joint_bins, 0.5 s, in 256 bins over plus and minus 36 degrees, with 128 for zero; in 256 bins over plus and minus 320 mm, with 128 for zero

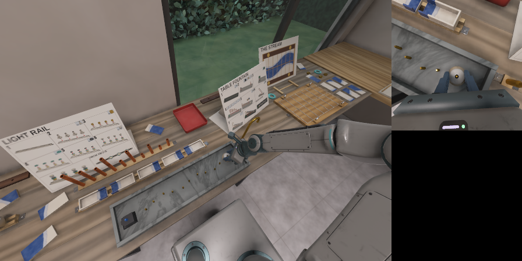R joints -17 42 43 124 -19 14 -52, 260 406 51, -21 36 -91, 86 50 0, 35. Torso joints 516. Base. Head 60 54. Camera -41 213 717, 29 51 -81, 87 -50 0

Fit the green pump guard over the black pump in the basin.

141 117 144 127 134 144 127 112 128 128 128 128 128 128
